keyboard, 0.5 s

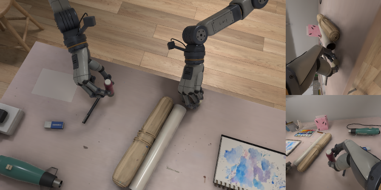R -94 650 307, 68 69 -23, -33 1 -94, 19, tips 16 30 125, 25 63 125, 6 64 125, -10 43 56, -22 42 51. L 201 741 304, 51 78 -37, 59 0 81, 20, tips 15 -29 124, 24 -65 126, 6 -64 125, -10 -40 65, -21 -39 58. Camera 1511, 2 92 40, 100 -2 0

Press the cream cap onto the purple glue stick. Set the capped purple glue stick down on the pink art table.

R> x15 L> d1 r32 w4 x16 thumb 1 -4 -1 index 0 3 -1 middle 0 2 -1 ring 0 0 -4 little 1 -1 -3
